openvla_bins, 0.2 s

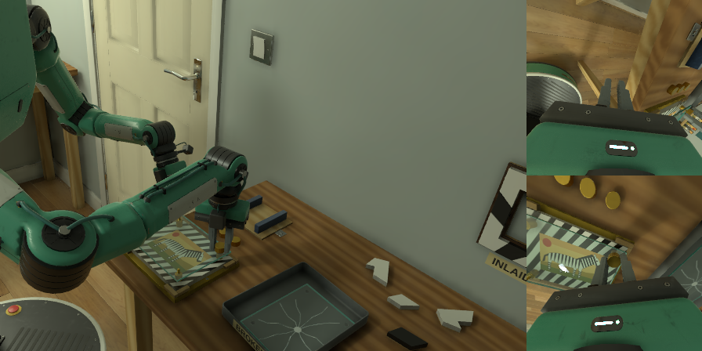R -98 159 1054, -10 86 50, 97 19 -14, 24. L -236 83 1327, 28 95 13, 66 -9 -75, 13. Base. Camera 1529, 10 -86 -49

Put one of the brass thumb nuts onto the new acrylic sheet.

128 128 129 130 109 117 1 128 128 128 128 128 128 29 128 128 128
